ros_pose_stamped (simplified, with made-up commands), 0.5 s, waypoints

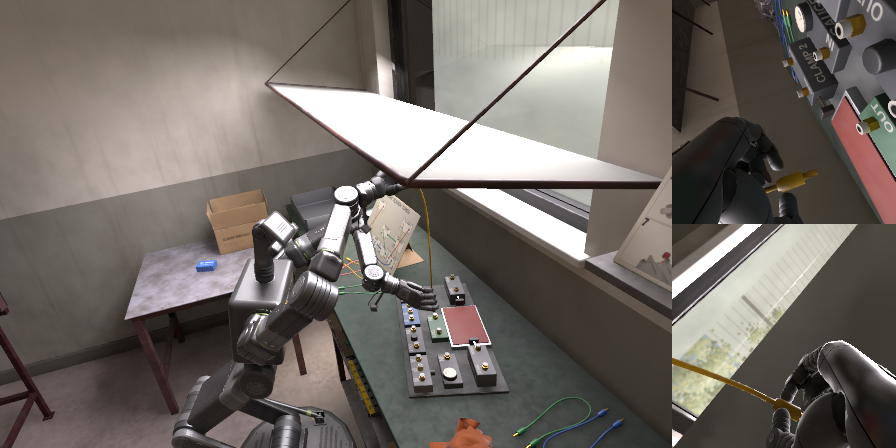R 568 -4 598, 97 -16 18, 17 99 0, 1, tips 18 34 106, 19 56 108, 7 45 63, -10 44 56, -22 43 51. L 608 9 154, 86 33 -38, -36 93 0, 13, tips 17 -27 107, 17 -67 108, 6 -43 74, -10 -40 66, -21 -39 60. Base. Camera 424 -1158 1025, -9 90 -42, 99 3 -13
right_pose: {position: {x: 0.5681, y: -0.0038, z: 0.5983}, orientation: {x: 0.054, y: 0.638, z: -0.064, w: 0.765}}
right_gripper: {position: 0.0010}
right_thumb: {thumb_x: 0.0183, thumb_y: 0.0344, thumb_z: 0.1064}
right_index: {index_x: 0.0186, index_y: 0.0560, index_z: 0.1081}
right_middle: {middle_x: 0.0065, middle_y: 0.0449, middle_z: 0.0626}
right_ring: {ring_x: -0.0099, ring_y: 0.0436, ring_z: 0.0559}
right_little: {little_x: -0.0223, little_y: 0.0425, little_z: 0.0510}
left_pose: {position: {x: 0.6076, y: 0.0090, z: 0.1536}, orientation: {x: -0.155, y: 0.817, z: 0.101, w: 0.546}}
left_gripper: {position: 0.0134}
left_thumb: {thumb_x: 0.0170, thumb_y: -0.0269, thumb_z: 0.1066}
left_index: {index_x: 0.0174, index_y: -0.0670, index_z: 0.1076}
left_middle: {middle_x: 0.0063, middle_y: -0.0435, middle_z: 0.0745}
left_ring: {ring_x: -0.0100, ring_y: -0.0401, ring_z: 0.0657}
left_little: {little_x: -0.0214, little_y: -0.0390, little_z: 0.0600}
base: {forward: 0.0000, left: 0.0000, turn_left: 0.000}

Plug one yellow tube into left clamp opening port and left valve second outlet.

right_pose: {position: {x: 0.5679, y: -0.0041, z: 0.5986}, orientation: {x: 0.054, y: 0.638, z: -0.064, w: 0.765}}
right_gripper: {position: 0.0000}
right_thumb: {thumb_x: 0.0205, thumb_y: 0.0455, thumb_z: 0.1011}
right_index: {index_x: 0.0204, index_y: 0.0459, index_z: 0.1018}
right_middle: {middle_x: 0.0066, middle_y: 0.0450, middle_z: 0.0626}
right_ring: {ring_x: -0.0102, ring_y: 0.0434, ring_z: 0.0552}
right_little: {little_x: -0.0211, little_y: 0.0416, little_z: 0.0508}
left_pose: {position: {x: 0.6197, y: 0.0136, z: 0.1536}, orientation: {x: -0.155, y: 0.817, z: 0.100, w: 0.546}}
left_gripper: {position: 0.0045}
left_thumb: {thumb_x: 0.0170, thumb_y: -0.0318, thumb_z: 0.1066}
left_index: {index_x: 0.0186, index_y: -0.0587, index_z: 0.1078}
left_middle: {middle_x: 0.0070, middle_y: -0.0436, middle_z: 0.0742}
left_ring: {ring_x: -0.0101, ring_y: -0.0395, ring_z: 0.0673}
left_little: {little_x: -0.0210, little_y: -0.0397, little_z: 0.0597}
base: {forward: 0.0008, left: 0.0001, turn_left: 0.000}
